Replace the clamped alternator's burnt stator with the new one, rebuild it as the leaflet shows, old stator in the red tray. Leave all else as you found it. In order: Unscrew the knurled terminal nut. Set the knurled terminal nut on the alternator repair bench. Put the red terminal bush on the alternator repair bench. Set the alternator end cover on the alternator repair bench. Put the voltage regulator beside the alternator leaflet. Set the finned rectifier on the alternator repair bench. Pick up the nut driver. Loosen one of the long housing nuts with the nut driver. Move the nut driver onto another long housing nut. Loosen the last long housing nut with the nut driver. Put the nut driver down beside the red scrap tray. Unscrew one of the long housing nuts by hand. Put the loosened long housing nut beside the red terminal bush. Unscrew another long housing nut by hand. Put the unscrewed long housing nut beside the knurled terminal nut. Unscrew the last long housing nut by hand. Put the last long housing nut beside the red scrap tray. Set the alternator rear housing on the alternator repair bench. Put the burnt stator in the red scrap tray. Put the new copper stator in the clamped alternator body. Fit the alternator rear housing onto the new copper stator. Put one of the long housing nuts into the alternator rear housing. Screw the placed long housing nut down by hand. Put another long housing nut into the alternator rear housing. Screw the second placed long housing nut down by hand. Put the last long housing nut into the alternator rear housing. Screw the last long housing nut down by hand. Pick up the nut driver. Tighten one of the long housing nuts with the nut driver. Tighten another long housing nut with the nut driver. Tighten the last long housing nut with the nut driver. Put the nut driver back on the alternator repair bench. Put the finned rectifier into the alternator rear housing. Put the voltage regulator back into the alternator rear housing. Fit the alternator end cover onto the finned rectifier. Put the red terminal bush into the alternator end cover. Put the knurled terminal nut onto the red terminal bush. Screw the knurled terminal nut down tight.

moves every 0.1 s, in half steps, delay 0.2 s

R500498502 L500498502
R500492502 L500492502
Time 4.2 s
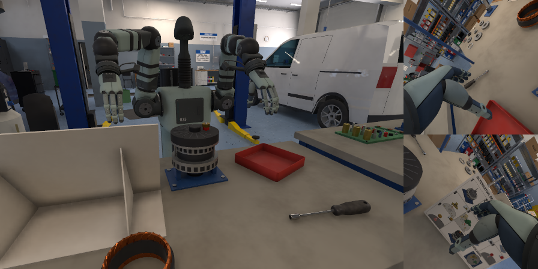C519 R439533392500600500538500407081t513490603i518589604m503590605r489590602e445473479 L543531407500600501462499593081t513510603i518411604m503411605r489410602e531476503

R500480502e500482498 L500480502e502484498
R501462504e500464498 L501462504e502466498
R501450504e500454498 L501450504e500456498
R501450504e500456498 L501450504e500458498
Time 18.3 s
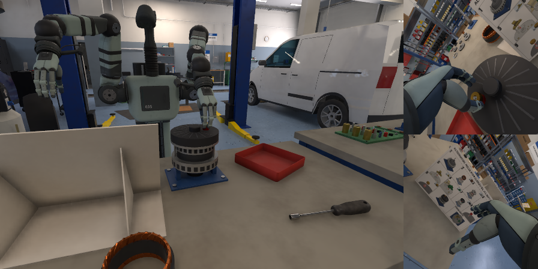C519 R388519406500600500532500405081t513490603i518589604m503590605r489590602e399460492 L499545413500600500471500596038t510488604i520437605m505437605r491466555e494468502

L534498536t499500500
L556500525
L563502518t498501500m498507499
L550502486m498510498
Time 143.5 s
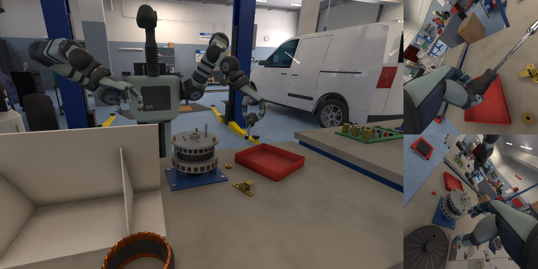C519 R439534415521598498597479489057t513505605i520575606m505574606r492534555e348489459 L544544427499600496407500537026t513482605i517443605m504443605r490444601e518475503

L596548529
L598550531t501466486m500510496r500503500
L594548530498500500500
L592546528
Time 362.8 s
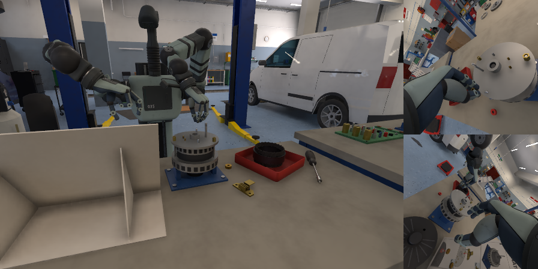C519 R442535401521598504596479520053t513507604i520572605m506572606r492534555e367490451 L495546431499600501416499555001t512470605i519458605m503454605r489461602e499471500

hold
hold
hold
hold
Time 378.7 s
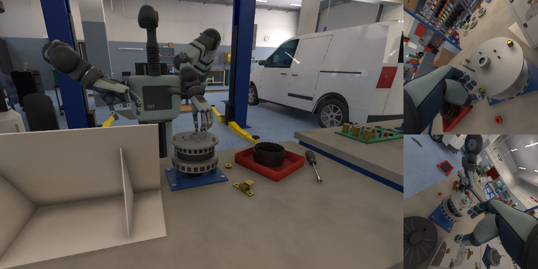C519 R442535401521598504596479520053t513507604i520572605m506572606r492534555e366490451 L498554431499600500440499580019t514478605i518445605m503446605r489445602e509471504

L464498493
L463500479
L458500474
L460498475i501506499
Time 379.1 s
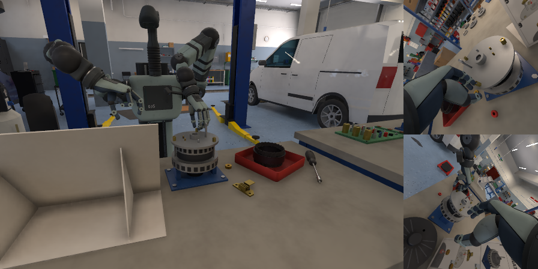C519 R443535401521598504596479520053t513507604i520572605m506572606r492534555e367490451 L494554434500600500439500580020t512476605i517441606m503446605r489445602e507470505

L465496477
L507500482i500501500
L549504490r501503500e535512493
L558500502i500499500e544508503
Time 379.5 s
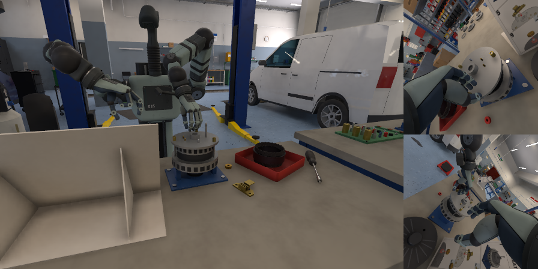C519 R442535401521598504596479520053t513507604i520572605m506572606r492534555e367490451 L487553428500600500440500580018t512476605i518446605m503445605r489443602e500471501

L544500515r500501500
L529498523
L526498527t495498499
L512500536t494497499
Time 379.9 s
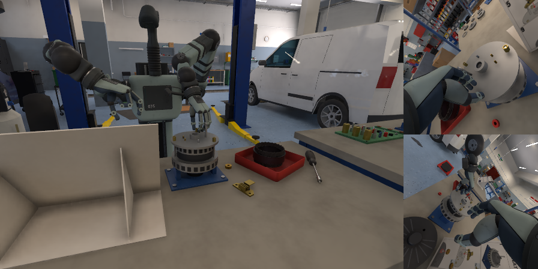C519 R442535401521598504596479520053t513507604i520572605m506572606r492534555e367490451 L495554428499600500441499580019t517478605i518445605m503446605r490445602e507472502

L487500537t496497499
L475500509t499499500
L477498478
L487498474t501500500
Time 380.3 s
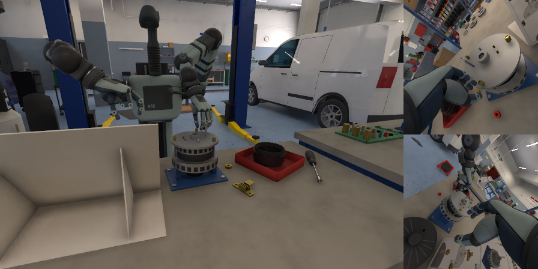C519 R443535401521598504596479520053t513507604i520572605m506572606r492534555e367490451 L497554434499600500440499580018t513476604i518445605m503446605r490445602e510470506

hold
hold
hold
hold
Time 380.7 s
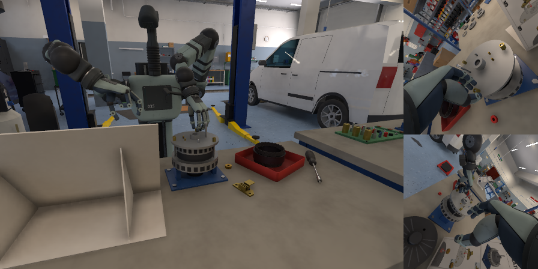C519 R442535400521598504596479520053t513507604i520572605m506572606r492534555e367490451 L494554430499600500440499580018t513476604i518445605m503446605r490445602e507471503

hold
hold
L500500502
L502500502
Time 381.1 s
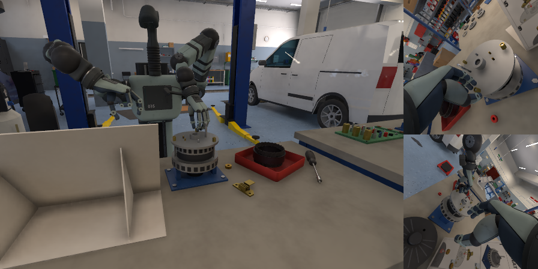C519 R442535401521598504596479520053t513507604i520572605m506572606r492534555e367490451 L494554431499600500440499580018t513476604i518445605m503446605r490445602e507471503

L502500502
hold
L500500502
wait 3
L501500504
L495500513
L488500519
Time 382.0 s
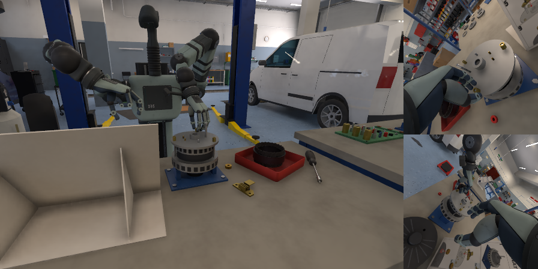C519 R442535401521598504596479520053t513507604i520572605m506572606r492534555e367490451 L494554431499600500440499580018t513476604i518445605m503446605r490445602e507471503

L477498507
L471498490
L465498479i499502500
L464500475
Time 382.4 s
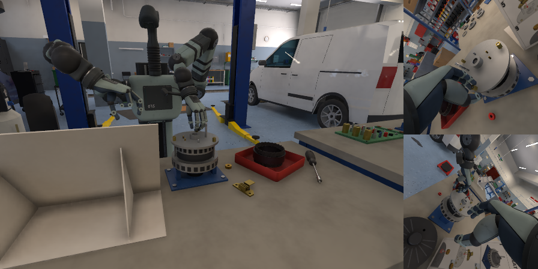C519 R442535401521598504596479520053t513507604i520572605m506572606r492534555e367490451 L492554432500600500440500580019t513476604i518444605m503443606r490445602e505471503

L504500481m501505498
L547500488m500501500
L558498504
L544500515
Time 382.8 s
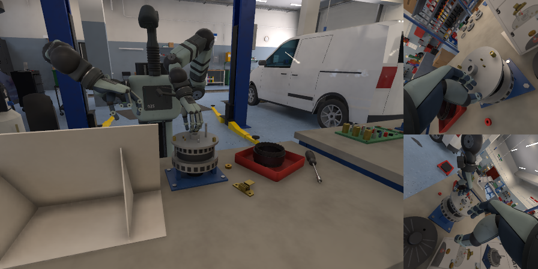C519 R442535401521598504596479520053t513507604i520572605m506572606r492534555e367490451 L488554428500600500440499580017t513475604i517445606m504446605r489444603e501472500

L531498522m500499500
L528500527t495499500
L512500536t491498500
L488500539t493495499
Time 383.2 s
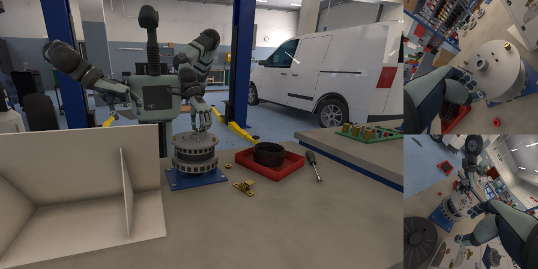C519 R441535401521598504596479520053t513507604i520572605m506572606r492534555e366490451 L497554429499600500441499581021t521479605i517445606m503445605r489445602e508472503

L470498521t498498499
L462498494
L463500479t501501500
L460500474
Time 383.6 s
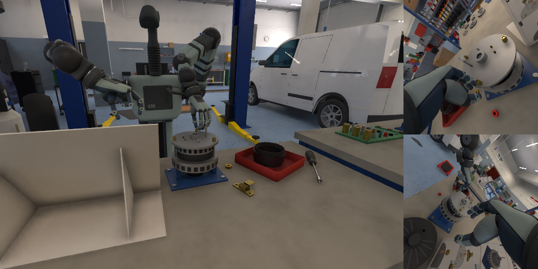C519 R443535401521598504596479520053t513507604i520572605m506572606r492534555e367490451 L495554435499600500440500580018t511475604i517445606m503445605r489445602e508470506

L463500477i501506499
L467498478i501502499m501505499
L507498482
L547500488i500499500m500501500
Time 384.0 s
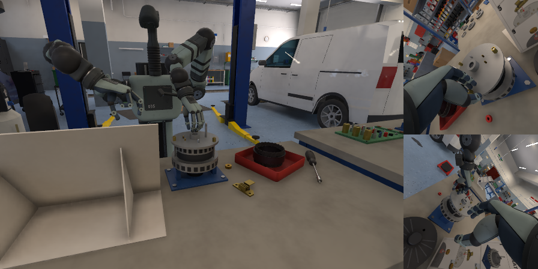C519 R442535401521598504596479520053t513507604i520572605m506572606r492534555e367490451 L488554429500600500440500580019t512476604i517446605m503444606r488442603e502471501

L558500502e542508506
L544500515e535504509
L531500522e527500513
L528500527t495498500
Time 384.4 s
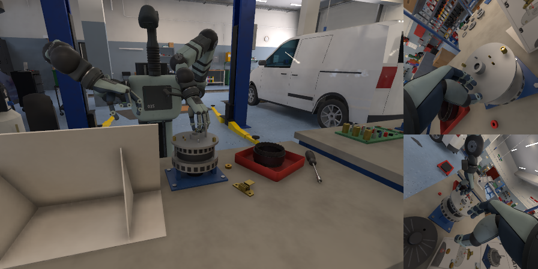C519 R442535401521598504596479520053t513507604i520572605m506572606r492534555e366490451 L495555427499600500441499580019t515477605i518445605m503446605r489445602e505472501

L512500536t494496500
L486498540t496495499
L467498519t499499500
L462498494
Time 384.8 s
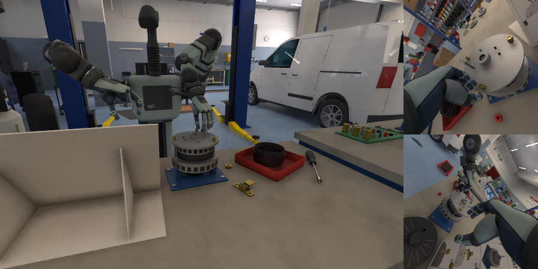C519 R442535401521598504596479520053t513507604i520572605m506572606r492534555e367490451 L498555433499600500440499580018t513476605i518445605m503446605r489445602e510471505

L463500479
L467500476
L495500487i500506499
L520498496i500502500
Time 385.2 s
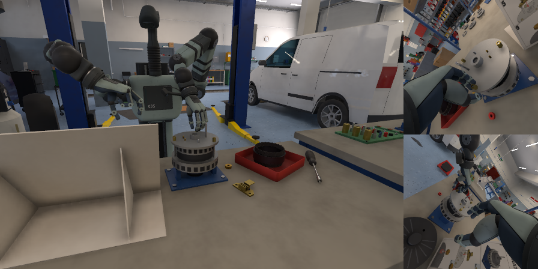C519 R443535401521598504596479520053t513507604i520572605m506572606r492534555e367490451 L492554433499600500440500580020t512476605i517441606m503445606r489445602e505470503

L527498503m500504499
Lm500501499
hold
Lm500499500
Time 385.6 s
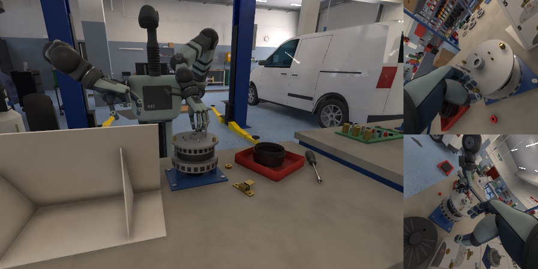C519 R442535401521598504596479520053t513507604i520572605m506572606r492534555e366490451 L494554431499600500440499580018t512476605i518446605m503445606r489445602e506471503

hold
hold
hold
hold
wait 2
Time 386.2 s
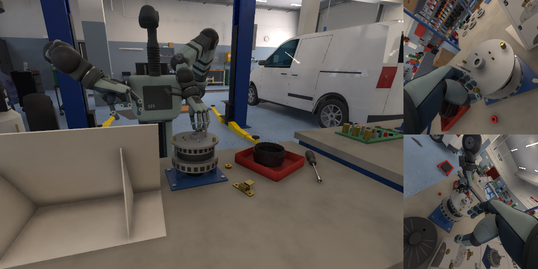C519 R442535401521598504596479520053t513507604i520572605m506572606r492534555e367490451 L494555431499600500440499580018t512476605i518446605m503445605r489445602e506471503

hold
L503476504
L511456506t501501500i500499500r500499500
L545458509500494500500t501504500i500495500m500496500r500495500
L580478514500490500500t500508500i500492500m500492500r500492500
L601494516500488500500t500510500i500490500m500490500r500490500
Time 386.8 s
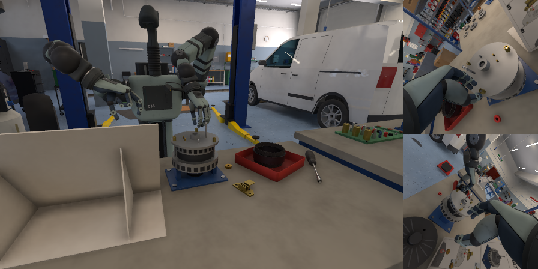C519 R442535401521598504596479520053t513507604i520572605m506572606r492534555e367490451 L496549431499600500440499580019t512477605i518445605m503445605r489445602e506470505

L608506517500488500500t500511500i500489500m500489500r500489500e559514520
L606512517500488500500t500511500i500489500m500489500r500489500e560518516
L606516519500488500500e556520515
L604520519500486500500e550522514
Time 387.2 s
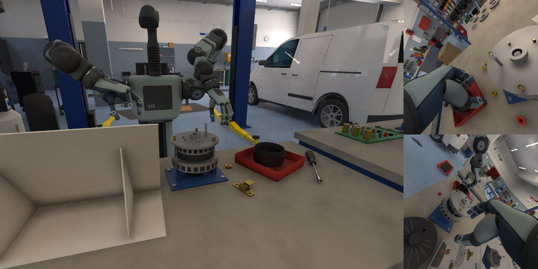C519 R442535401521598504596479520053t513507604i520572605m506572606r492534555e367490451 L517548434499600501433499574042t513488605i518433606m503433605r489432602e516470511

L602524518500486498500
L602528518500488498500
L601528516500488500500
L602532518500486500500
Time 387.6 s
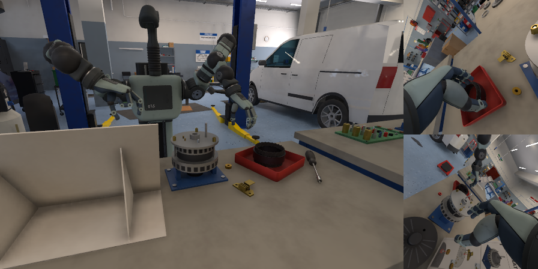C519 R442535401521598504596479520053t513507604i520572605m506572606r492534555e367490451 L539553437500600501426499568054t512494605i518428606m503427605r489427602e527474515

L602532518500486498500
L600532518498488498500
L599532516498488500500
L599532516500488500500
